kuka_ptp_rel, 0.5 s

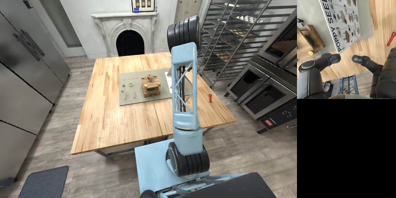R joints 4 40 -35 80 24 67 74, 748 -327 1220, 0 0 -100, -43 -90 -1, 31, tips 0 -28 158, 30 125 157, 0 26 160, -30 125 157. Torso joints 645. Base. Camera 15 186 1792, 62 -14 -77, -22 -98 0

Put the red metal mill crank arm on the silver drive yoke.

PTP_REL {A1 9.63, A2 2.52, A3 0.42, A4 -0.91, A5 1.29, A6 -1.13, A7 -7.51}
GRIP(30.7)
